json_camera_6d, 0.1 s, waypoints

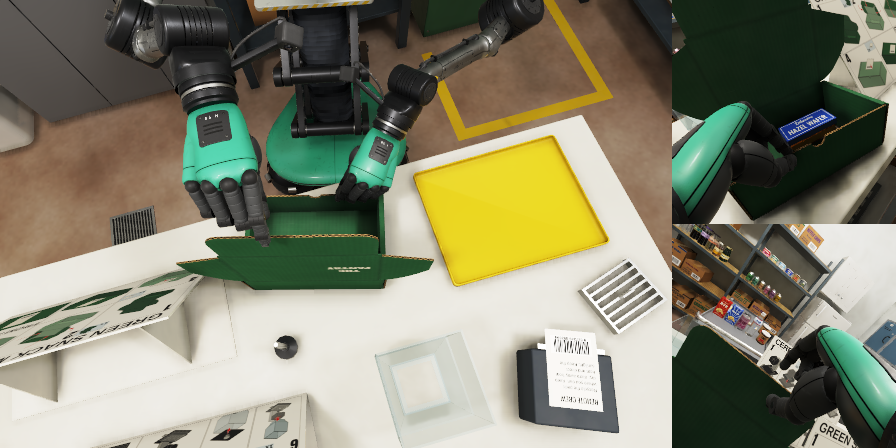R -86 -2 481, 20 77 61, 15 59 -80, 21, tips 15 22 125, 15 72 126, 6 43 74, -10 40 66, -22 39 60. L 9 -55 752, -42 50 76, 19 -77 61, 0, tips 17 -41 123, 16 -53 125, 6 -43 65, -10 -40 58, -21 -40 53. Base. Camera 1635, -8 -33 -94
{"right": {"position": [-0.086, -0.002, 0.481], "rotation": [0.967, -0.254, 0.001, 0.154, 0.585, -0.796], "gripper": 0.021, "thumb": [0.015, 0.022, 0.125], "index": [0.015, 0.072, 0.126], "middle": [0.006, 0.043, 0.074], "ring": [-0.010, 0.040, 0.066], "little": [-0.022, 0.039, 0.060]}, "left": {"position": [0.009, -0.055, 0.752], "rotation": [-0.887, -0.399, -0.233, 0.185, -0.769, 0.612], "gripper": 0.000, "thumb": [0.017, -0.041, 0.123], "index": [0.016, -0.053, 0.125], "middle": [0.006, -0.043, 0.065], "ring": [-0.010, -0.040, 0.058], "little": [-0.021, -0.040, 0.053]}, "base": [0.000, 0.000, 0.000]}

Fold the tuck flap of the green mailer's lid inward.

{"right": {"position": [-0.086, -0.002, 0.481], "rotation": [0.967, -0.255, 0.000, 0.154, 0.585, -0.796], "gripper": 0.021, "thumb": [0.015, 0.022, 0.125], "index": [0.015, 0.073, 0.126], "middle": [0.006, 0.043, 0.074], "ring": [-0.010, 0.040, 0.067], "little": [-0.021, 0.039, 0.060]}, "left": {"position": [0.011, -0.049, 0.769], "rotation": [-0.882, -0.408, -0.234, 0.189, -0.763, 0.618], "gripper": 0.000, "thumb": [0.020, -0.072, 0.107], "index": [0.023, -0.019, 0.105], "middle": [0.006, -0.044, 0.063], "ring": [-0.010, -0.041, 0.057], "little": [-0.021, -0.041, 0.052]}, "base": [0.001, 0.000, 0.000]}
